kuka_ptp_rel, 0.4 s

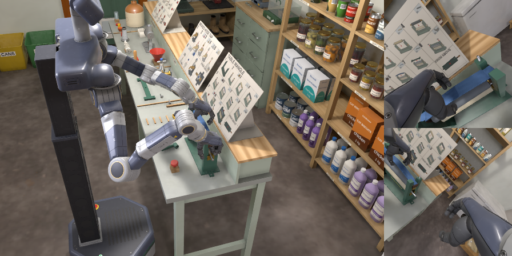R joints 82 54 -46 98 66 -95 -22, 430 -443 322, 0 0 -100, 97 26 0, 40, tips 15 20 124, 23 74 125, 6 75 125, -10 40 66, -21 39 59. L joints -8 58 -65 74 17 -88 66, 526 -102 212, 0 2 -100, -100 3 0, 45, tips 15 -17 124, 24 -77 125, 7 -77 125, -10 -41 65, -22 -40 58. Torso joints 696. Base. Camera 45 -1409 1243, 25 75 -61, 96 -29 2

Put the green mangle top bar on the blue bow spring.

R: PTP_REL {A1 0.00, A2 0.01, A3 0.00, A4 0.08, A5 0.00, A6 -0.03, A7 0.07}
L: PTP_REL {A1 1.34, A2 1.75, A3 1.82, A4 3.75, A5 1.41, A6 -4.20, A7 -1.76}
L: GRIP(45.0)
L: SET_ring({ring_x 0.0, ring_y 1.1, ring_z 0.0})
L: SET_little({little_x -0.3, little_y 0.1, little_z 1.6})
